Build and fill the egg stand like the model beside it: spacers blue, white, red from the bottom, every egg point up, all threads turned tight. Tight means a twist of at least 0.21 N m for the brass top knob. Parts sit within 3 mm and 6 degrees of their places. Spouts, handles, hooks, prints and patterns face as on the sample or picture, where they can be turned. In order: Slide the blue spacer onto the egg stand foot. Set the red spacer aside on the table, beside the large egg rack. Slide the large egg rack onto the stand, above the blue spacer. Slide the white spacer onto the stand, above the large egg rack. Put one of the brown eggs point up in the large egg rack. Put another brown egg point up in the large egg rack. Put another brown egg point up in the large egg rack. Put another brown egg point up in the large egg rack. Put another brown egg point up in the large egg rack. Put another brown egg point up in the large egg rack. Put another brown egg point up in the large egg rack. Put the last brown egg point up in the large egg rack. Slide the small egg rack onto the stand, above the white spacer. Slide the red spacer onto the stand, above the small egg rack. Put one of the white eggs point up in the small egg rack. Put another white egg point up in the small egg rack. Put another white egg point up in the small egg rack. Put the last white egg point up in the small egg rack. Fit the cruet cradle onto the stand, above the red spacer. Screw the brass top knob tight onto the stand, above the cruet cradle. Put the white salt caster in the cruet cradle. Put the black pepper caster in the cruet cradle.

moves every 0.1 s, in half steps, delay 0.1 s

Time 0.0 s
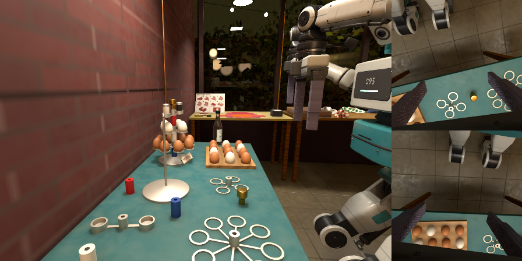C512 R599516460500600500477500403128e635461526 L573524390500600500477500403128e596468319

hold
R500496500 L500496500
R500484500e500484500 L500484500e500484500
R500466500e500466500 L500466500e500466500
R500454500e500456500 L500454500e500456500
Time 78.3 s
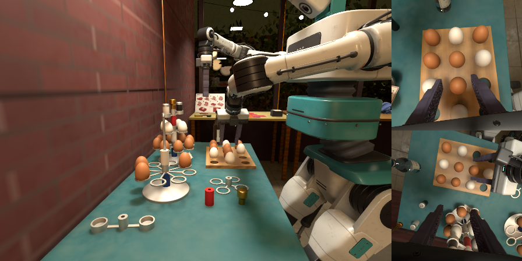C512 R511509494500600500499500400056e565455545 L537563481499591542600500503059e532492378

L498528500
L498546500
L500558498
L500550500
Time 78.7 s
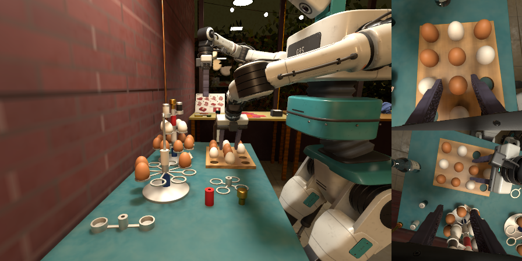C512 R511509495500600500499500400056e565455545 L537571481499591542600499503059e533495378

L500536498
L500518500
hold
hold
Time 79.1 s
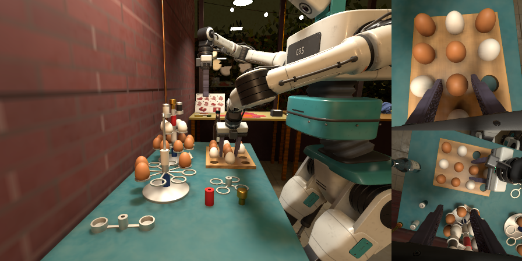C512 R511509495500600500499500400056e565455545 L537577481499591542600500503059e535499379

L500498500500500500481
hold
hold
hold
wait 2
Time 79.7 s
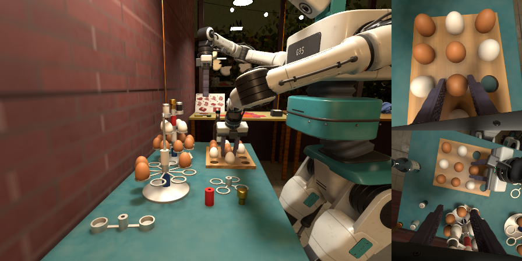C512 R511509495500600500499500400056e565455545 L537577481499591542600500503044e535499379

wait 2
L500488498
L498472498
L497448490
L494428479
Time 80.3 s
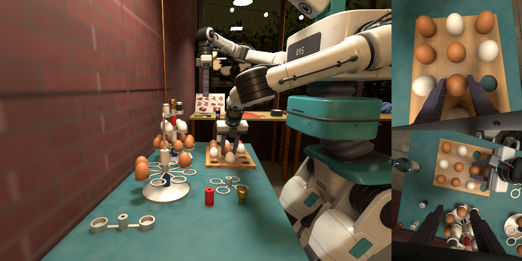C512 R511509494500600500499500400056e565455545 L537574480499591542600500503043e534498378

L485424455
L477430434
L469442421
L466452413
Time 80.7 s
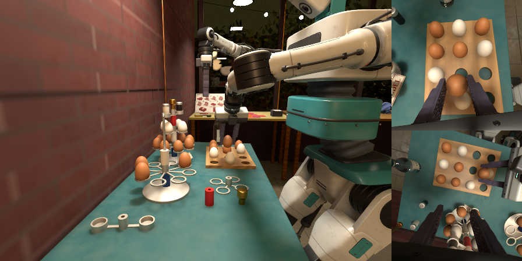C512 R511509495500600500499500400056e565455545 L533559471499591542600500503043e531489368

L464462409
L462470408
L459478406
L455484406
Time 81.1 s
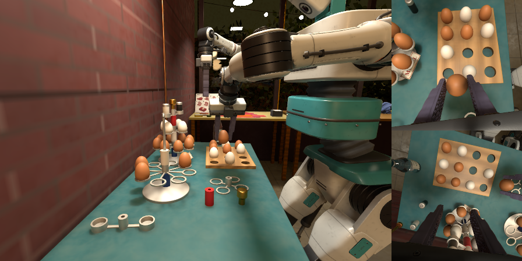C512 R511509494500600500499500400056e565455545 L525550451499591542600500503043e531484348

L453490407
L451496407
L448502409
L444510414e528498447
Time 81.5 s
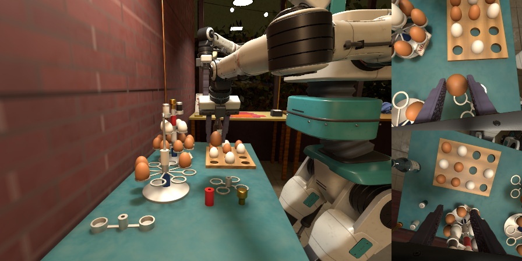C512 R511509494500600500499500400056e565455545 L515547431499590543600500503043e537483330

L439518418e524500459
L435524425
L437532439
L441538454
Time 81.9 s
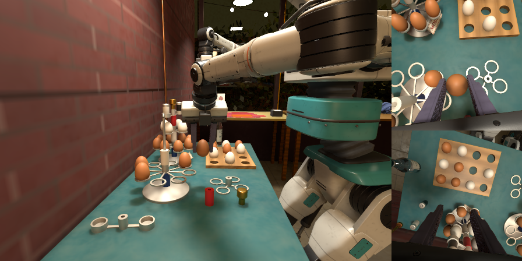C512 R511509495500600500499500400056e565455545 L502551412499591543600499503043e542484320

L461534474
L481524492
L492512499
hold
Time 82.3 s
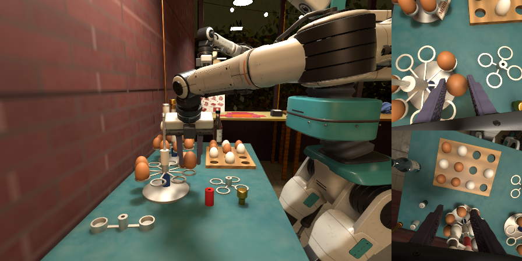C512 R511509494500600500499500400056e565455545 L493558406500591542600499503043e542487321

hold
hold
hold
L500508500
L500516500
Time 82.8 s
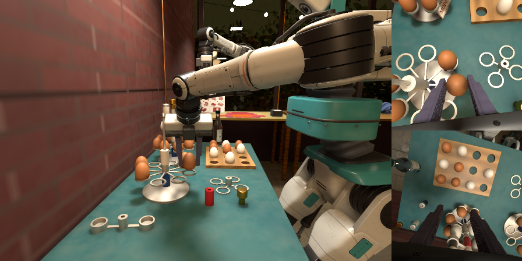C512 R511509494500600500499500400056e565455545 L493559406499591542600500503043e542487321

L500520500
L500518500
L500510500
hold
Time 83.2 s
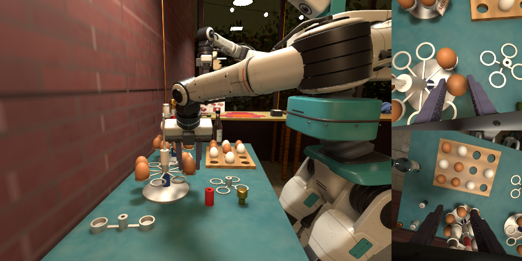C512 R511509494500600500499500400056e565455545 L493562406499591542600500503043e542489322

L500500500
hold
L500500500500500500516
hold
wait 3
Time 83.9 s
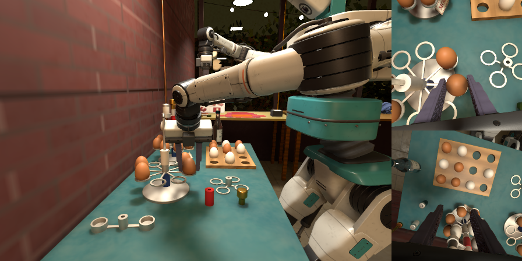C512 R511509494500600500499500400056e565455545 L492563406499591542600500503049e542490322

hold
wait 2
L500488500
L500472502
L500452504502500500500
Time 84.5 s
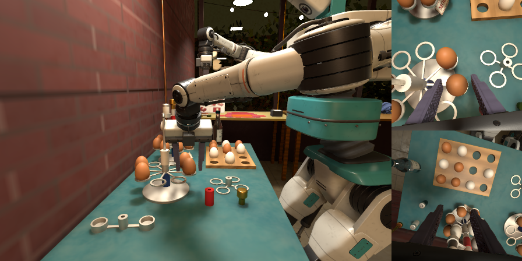C512 R511509494500600500499500400056e565455545 L492562406499591542600500503059e542489322

L505438509506500499500
L516432534512500501500
L529438561516500500500
L540458584518500500500
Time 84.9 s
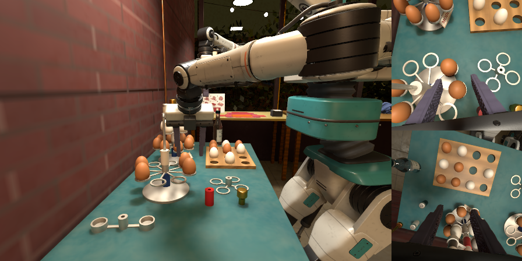C512 R511509494500600500499500400056e565455545 L494549409499589547600500503059e543485320

L545482596518500500500e490504517
L547500597516500500500
L547510597514500500500
L547516597514500500500
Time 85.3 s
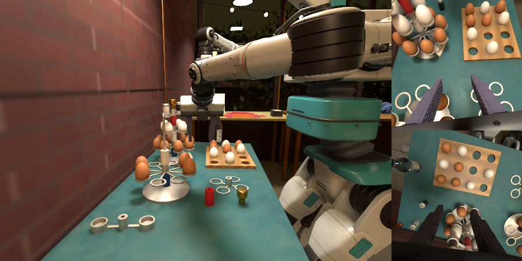C512 R511509494500600500499500400056e564455545 L503544429498582557600500503059e540486324

L547520595514500500500
L547522593512500501500
L547524593510500501500
L544526592508500501500
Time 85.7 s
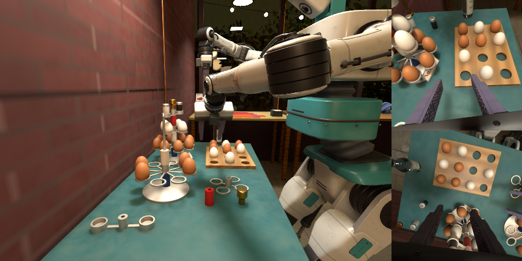C512 R511509494500600500499500400056e564455545 L514548451498576565600500503059e536492335

L544528590506500501500
L546528589506500499500
L546528591506500499500e496528575
L546528591e501526580
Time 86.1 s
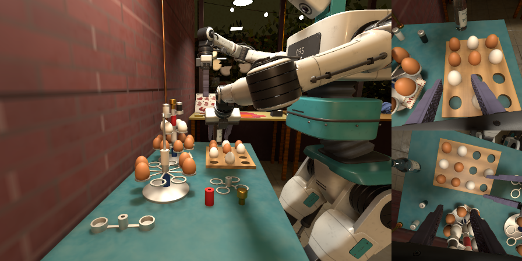C512 R511509494500600500499500400056e564455545 L524554471498573569600500503059e534499350

L544526590504500502500e507528582
L541524582
L536520572
L528514551
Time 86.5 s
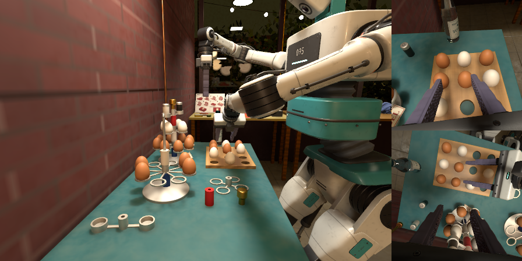C512 R511509495500600500499500400056e564455545 L534560491498571571600500503059e535504368

L517508530
L506502513
hold
hold
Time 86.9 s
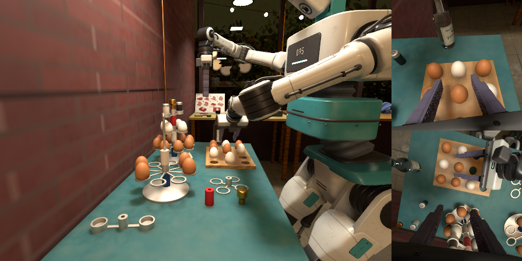C512 R511509494500600500499500400056e564455545 L538562499498571571600500503059e537507376

L500514498
L500530498
L498546498
L498556500
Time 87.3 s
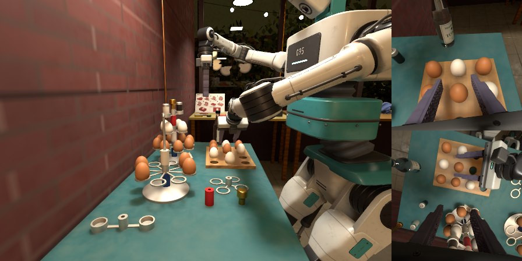C512 R511509494500600500499500400056e565455545 L538565499498571571600500503059e538508376

L500550500
L500536500
L500518498
hold
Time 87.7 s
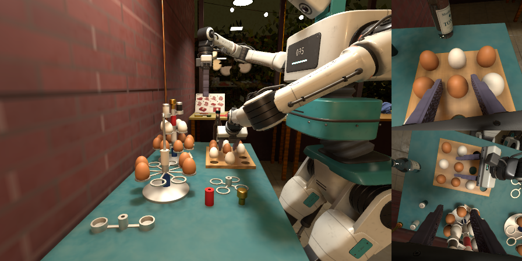C512 R511509495500600500499500400056e565455545 L538576499498571571600500503059e541513377

L500500500
hold
L500500500500500500481
hold
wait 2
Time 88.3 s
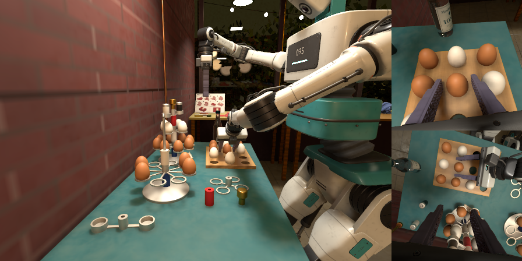C512 R511509494500600500499500400056e565455545 L538576498498571571600500503059e541513377

hold
hold
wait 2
L500486500
L498472496
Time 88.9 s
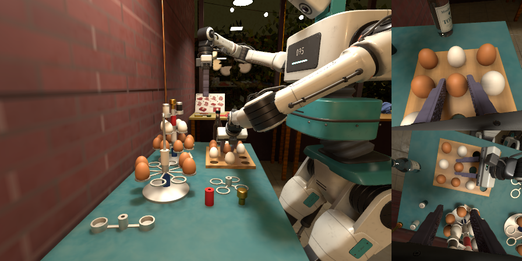C512 R511509495500600500499500400056e565455545 L538576498498571571600500503043e541513377

L493456473500498500500e481476470
L486446445e475468442
L480440426e475464422
L477440416e480462414
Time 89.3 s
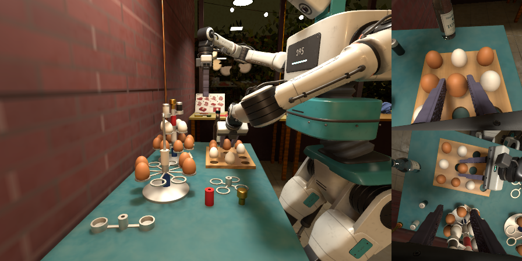C512 R511509495500600500499500400056e565455545 L536568492497571571600500504043e537509370

L474444410e486458409
L472446409e494456408
L468450409500498500500e502458409
L464452409
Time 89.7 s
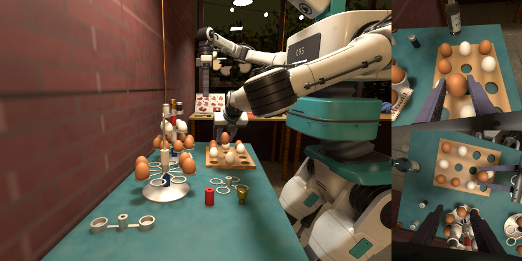C512 R511509495500600500499500400056e565455545 L530555473497571571600500504043e534500350

L462456408500498498500
L459462406500496498500
L455466404500494500500
L451470405500494500500
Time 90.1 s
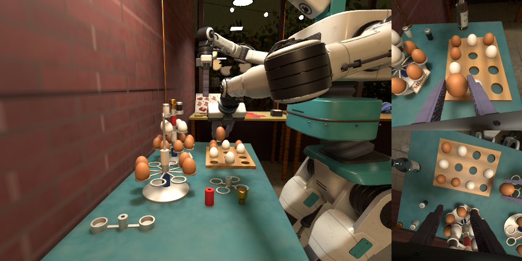C512 R511509495500600500499500400056e565455545 L522546453495571571600500507043e538492331

L447474407500492500500
L443480408500490500500
L439486408500490500500e538484447
L438494408500488500500
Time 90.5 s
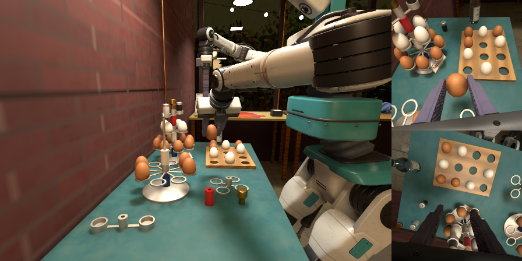C512 R511509495500600500499500400056e565455545 L511540432491570570599500513043e547488315

L434500411500484500500
L432510413498482498500
L428518417498480500500
L425526422500478500500
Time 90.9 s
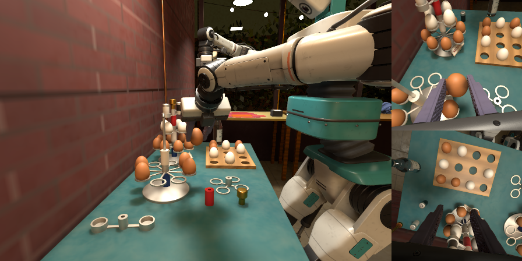C512 R511509494500600500499500400056e565455545 L496540412483571569597500524043e554487307

L422536428500476500500
L422544434500474500500
L428550446500474500500
L437552457498476502500
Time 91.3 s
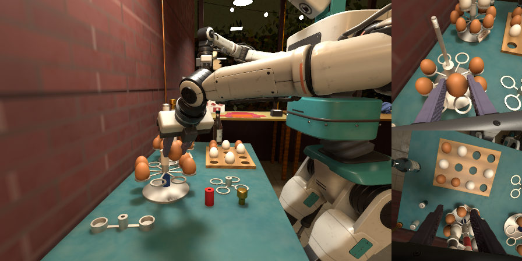C512 R511509494500600500499500400056e565455545 L479548396472571565591499541043e557490306

L459544474498484502500
L483530490500490500500
L494514497
L498504498
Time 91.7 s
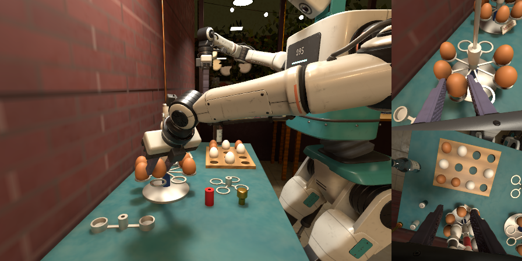C512 R511509494500600500499500400056e565455545 L470557389464571561585499552043e556494308

hold
hold
hold
L500508500
L500516500e498500502
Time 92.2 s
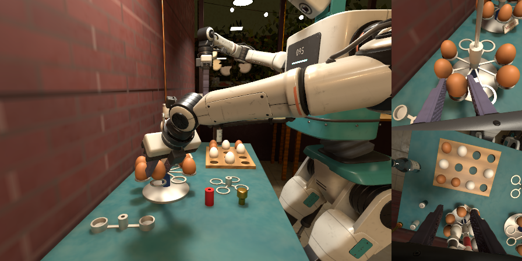C512 R511509494500600500499500400056e565455545 L469558389463571560585500553043e556494308

L502520500
L500516500
L500510500
L500502500
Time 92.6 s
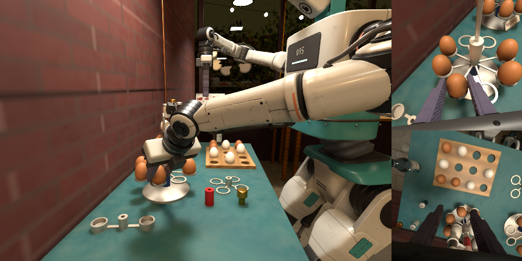C512 R511509494500600500499500400056e565455545 L470562389463571560585500553043e555495308

hold
hold
L500500500500500500516
hold
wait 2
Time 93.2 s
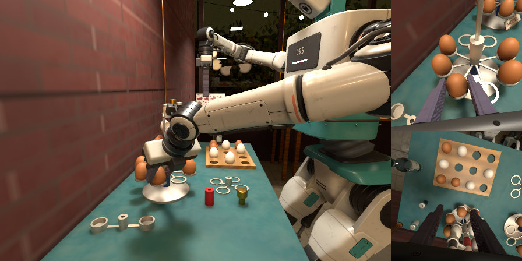C512 R511509494500600500499500400056e565455545 L469562389463571560585500553045e555495309

hold
hold
R500500500500504498500 L500490500
R502502500500508496500 L500474500
R504510502499516494500 L500454498
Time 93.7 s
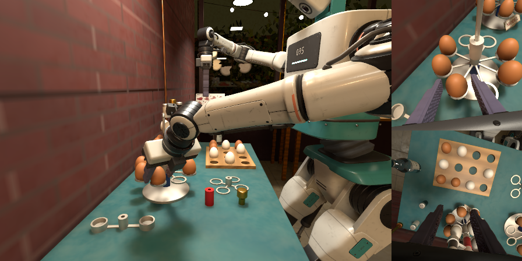C512 R511509495501600500497500400056e564455545 L470561389463571560585500553059e555495308

R506518501499522490500 L500438496
R510530503499528488500 L498422484
R515540504497532488500 L499412470
R517546504496532486500 L499414452
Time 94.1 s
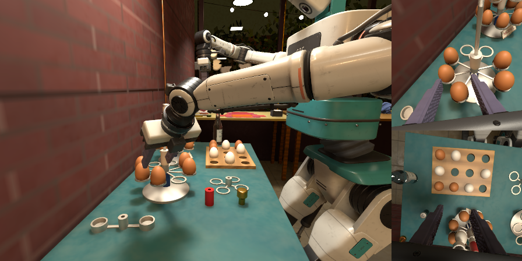C512 R512513495508600499482500402056e563456544 L469548388463571560585500553059e556489306

R517552504496532486500 L497422438
R517558504495532489500 L494432426
R519560506493532489500 L495438420
R519564506493532489500 L495442416
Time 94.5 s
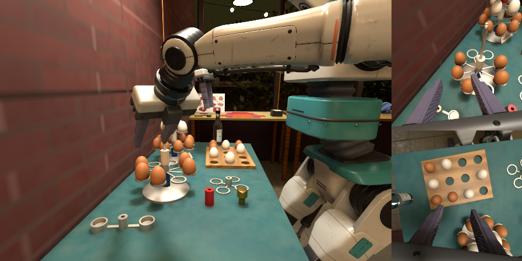C512 R516524496516598492458500409056e564461546 L469530374463571560585500553059e561483301

R517566504493532489500e513524513 L492446414
R515570504493530489500e515522512 L492446414
R515572504491530489500e513526511 L493446416
R512576503489532489500 L492446426
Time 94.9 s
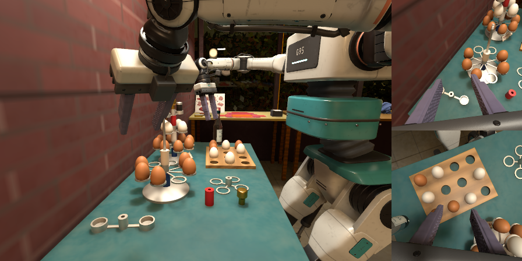C512 R520539497522596482437500422056e567467549 L467518355463571560585500553059e565479298

R508578501489532491500 L493450436
R504574500491530493500 L495464456
R502564498491526495500 L495478476
R502546498494518497500 L497490490
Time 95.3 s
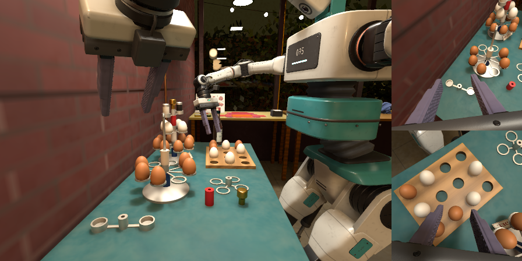C512 R522556497524592469420500440056e570474551 L466507341463571561585499553059e564476298

R500528500496510498500
R500514500 L500500498
R500504500500502500500
R500500500
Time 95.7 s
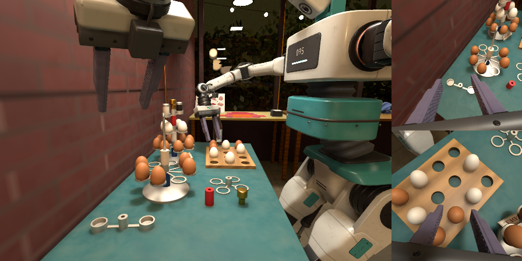C512 R522563497522590464415500447056e571477551 L466506340463571560585500553059e564475298

hold
R500502500
R500512498
R500528498
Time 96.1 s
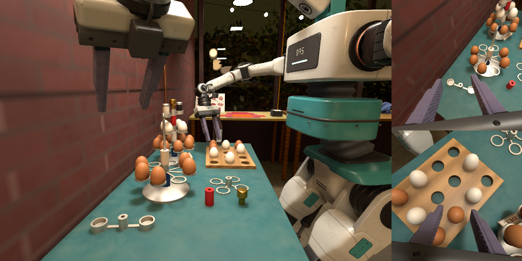C512 R522564497522591464415500448056e571477552 L466506340463571560585500553059e564475298

R500546498
R500558498e481514488
R500550498e485512490 Le502494496
R498534500
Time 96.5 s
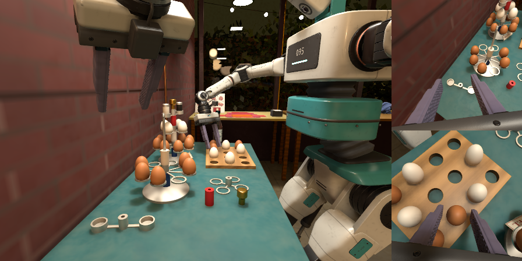C512 R522574496523590464415500448056e568480550 L466506340463571560585500553059e564475298

R500518500
hold
hold
hold
R500500500500500500484
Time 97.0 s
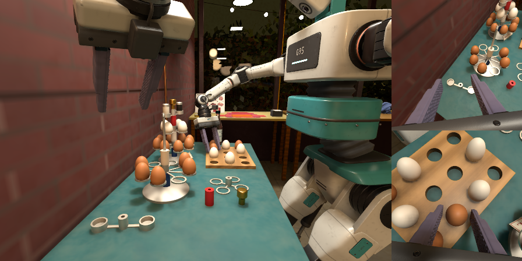C512 R522577496522591464415500448056e567482549 L466506340463571560585500553059e564474298

hold
hold
hold
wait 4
R500486500
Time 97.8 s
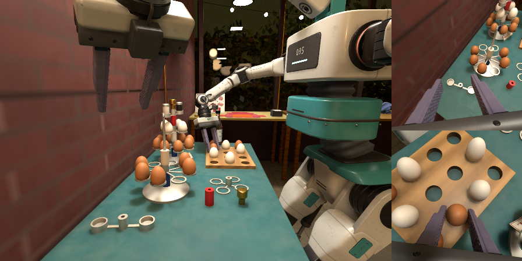C512 R522578496522591464415500448043e567482549 L466506340463571560585500553059e564474298

R500472498
R499450490500510500500
R497430476500520500500
R495422456500526500500
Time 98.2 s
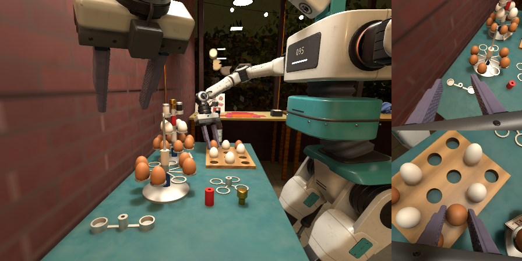C512 R522572495521591463413500450043e569479550 L466506340463571560585500553059e564474298

R491424435500530500500
R487434421500530500500
R485442415500528500500e476474485
R478450410498526498500e463476478
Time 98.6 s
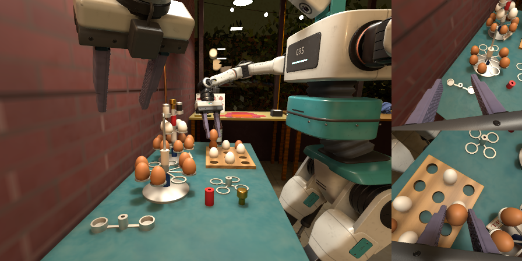C512 R520555482512591460405500470043e570474551 L466506340463571560585500553059e564474298

R472456409498526498500e454478469
R468464407498526500500
R460468408498526500500
R452472411500526500500
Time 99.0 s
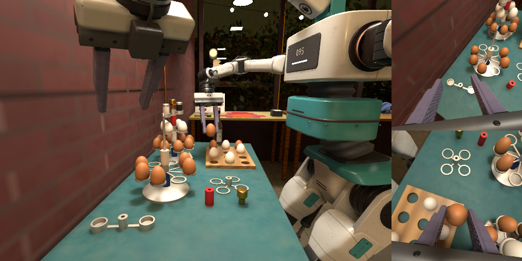C512 R514546462505591458401500489043e560469545 L466506340463571560585500553059e564475298

R446480413500524500500
R440488416498524500500
R433494421498524502500e448486429
R424500428498524502500
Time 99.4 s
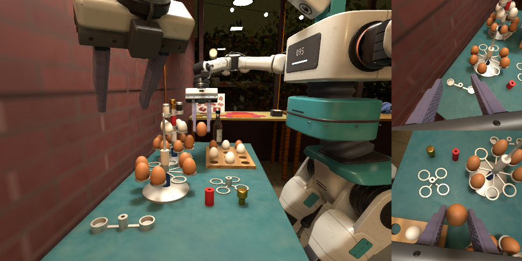C512 R502541443497591458400501508043e547466531 L466506340463571560585500553059e564475298

R418506435500522502500
R413516443500522500500
R408524454500522500500
R406534466500522502500
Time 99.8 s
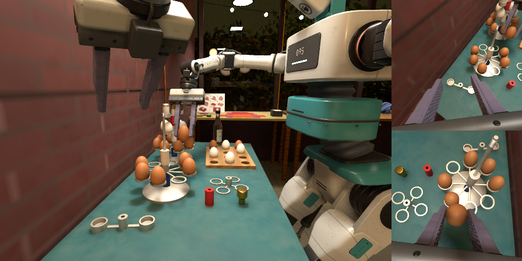C512 R485543428490591459403501525043e537466513 L466506340463571560585500553059e564475298

R409540474498522504500
R420550485498522502500
R435554495500520502500
R460546500500514502500
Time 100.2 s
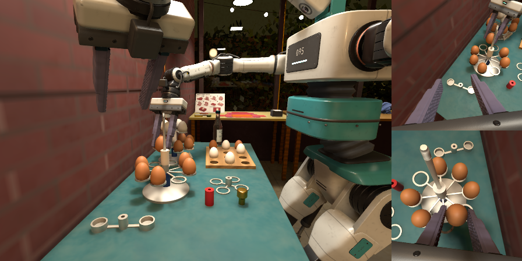C512 R466551421484591461409501541043e532475496 L466506340463571560585500553059e564475298

R484532504500508502500
R497516506
R498504504500502502500
R498500502
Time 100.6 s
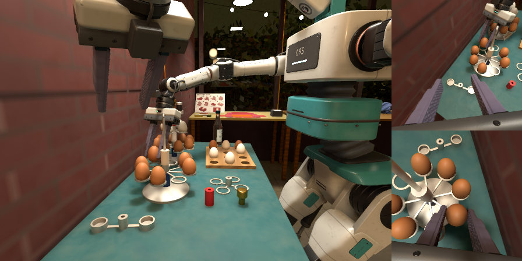C512 R461559421481591462412501547043e531480491 L466506340463571560585500553059e564475298

hold
hold
R500508500
R500518500
R500522500
